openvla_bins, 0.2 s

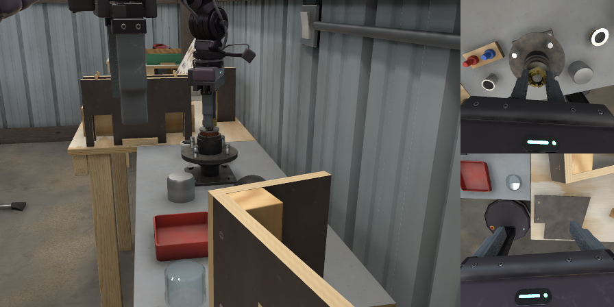R -98 -54 430, -1 95 31, 31 30 -90, 110. L -46 -76 1017, 0 95 31, -17 30 -94, 28. Base. Camera 382, 1 -95 -31

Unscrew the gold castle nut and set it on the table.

128 128 128 128 128 128 255 127 128 128 129 50 102 36 128 128 128
